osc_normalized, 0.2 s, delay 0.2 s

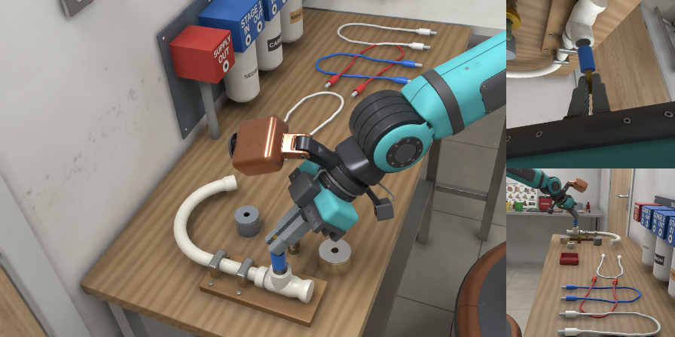R 451 481 131, 46 56 -68, -77 63 0, 6. Camera 104 885 755, 50 -55 -67, -80 -59 -11

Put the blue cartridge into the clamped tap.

[0.000, -0.005, -0.051, 0.000, 0.000, 0.000, 0.99]
